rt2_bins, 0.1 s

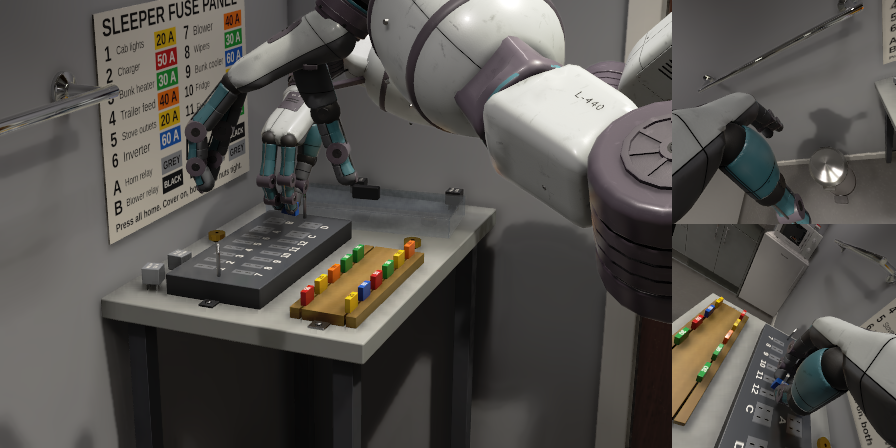R 686 -497 916, 6 8 -99, 51 86 10, 3, tips 22 49 152, 32 72 154, 8 71 153. L 681 4 1100, 0 0 -100, -100 0 0, 119, tips 21 13 152, 30 -130 154, 6 -130 154. Base. Camera 625 1117 1408, 0 -95 -31, -100 1 -1

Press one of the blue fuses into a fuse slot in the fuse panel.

0 139 125 127 128 127 134 255 128 128 128 128 128 128 128 128 128 128 128 128 128 128 128 0 128 128 128 128 128 128 128 128 128 128 128 128
